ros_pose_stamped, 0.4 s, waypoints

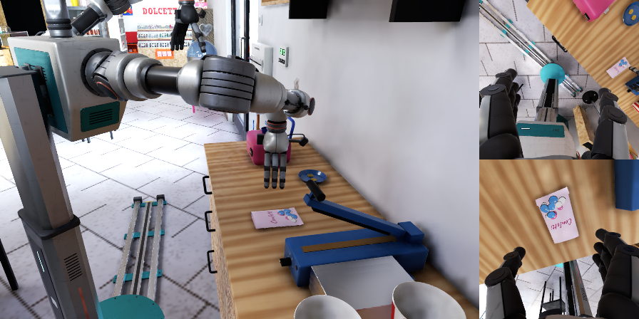R 382 -551 1075, 0 1 -100, -82 -58 0, 113, tips 0 -66 145, 23 65 146, 0 65 146, -23 65 146. L 478 -76 1425, 0 0 -100, 0 -100 0, 126, tips 0 76 145, 23 -74 147, 0 -74 147, -23 -74 147. Base. Camera -381 -1055 1536, 69 59 -41, 65 -76 0
right_pose: {position: {x: 0.3821, y: -0.5507, z: 1.0748}, orientation: {x: -0.888, y: 0.460, z: 0.003, w: 0.002}}
right_gripper: {position: 0.1134}
right_thumb: {thumb_x: 0.0000, thumb_y: -0.0663, thumb_z: 0.1453}
right_index: {index_x: 0.0230, index_y: 0.0649, index_z: 0.1464}
right_middle: {middle_x: 0.0000, middle_y: 0.0649, middle_z: 0.1464}
right_ring: {ring_x: -0.0230, ring_y: 0.0649, ring_z: 0.1464}
left_pose: {position: {x: 0.4781, y: -0.0759, z: 1.4253}, orientation: {x: 1.000, y: 0.000, z: 0.000, w: 0.000}}
left_gripper: {position: 0.1261}
left_thumb: {thumb_x: 0.0000, thumb_y: 0.0757, thumb_z: 0.1449}
left_index: {index_x: 0.0230, index_y: -0.0740, index_z: 0.1466}
left_middle: {middle_x: 0.0000, middle_y: -0.0740, middle_z: 0.1466}
left_ring: {ring_x: -0.0230, ring_y: -0.0740, ring_z: 0.1466}
base: {forward: 0.0000, left: 0.0000, turn_left: 0.000}

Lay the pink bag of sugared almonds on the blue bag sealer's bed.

right_pose: {position: {x: 0.4030, y: -0.5779, z: 1.0074}, orientation: {x: -0.940, y: 0.342, z: 0.002, w: 0.001}}
right_gripper: {position: 0.1140}
right_thumb: {thumb_x: 0.0000, thumb_y: -0.0666, thumb_z: 0.1445}
right_index: {index_x: 0.0230, index_y: 0.0656, index_z: 0.1467}
right_middle: {middle_x: 0.0000, middle_y: 0.0656, middle_z: 0.1467}
right_ring: {ring_x: -0.0230, ring_y: 0.0656, ring_z: 0.1467}
left_pose: {position: {x: 0.4781, y: -0.0759, z: 1.4252}, orientation: {x: 1.000, y: 0.000, z: 0.000, w: 0.000}}
base: {forward: 0.0001, left: 0.0001, turn_left: 0.000}
